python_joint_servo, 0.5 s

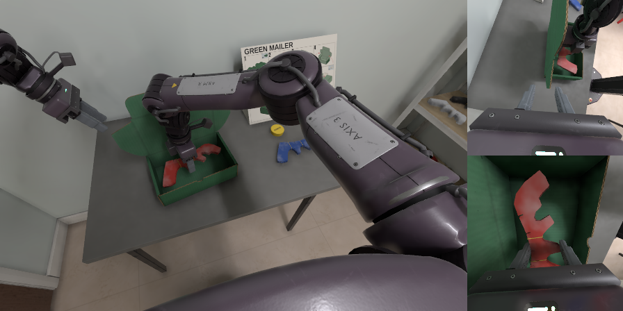R joints 92 -2 -115 56 -70 15 46, 562 5 73, -1 0 -100, -97 -24 1, 57. L joints 114 29 -131 60 -54 55 -127, 636 203 243, -2 -46 -89, -98 -16 10, 40. Torso joints 745. Base. Head -17 53. Camera 129 -20 648, 57 -18 -80, -30 -96 0
right.servo_j([1.599, -0.035, -2.000, 0.975, -1.225, 0.261, 0.810])
right.gripper.move(0.057)
left.servo_j([1.988, 0.502, -2.292, 1.048, -0.940, 0.968, -2.211])
left.gripper.move(0.040)
torso.move(0.745)
base.move(0.000, 0.000, 0.000)
head.move(-0.301, 0.920)

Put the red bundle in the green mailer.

right.servo_j([1.482, -0.090, -2.053, 0.845, -1.150, 0.239, 0.769])
right.gripper.move(0.074)
left.servo_j([1.988, 0.502, -2.292, 1.049, -0.940, 0.968, -2.211])
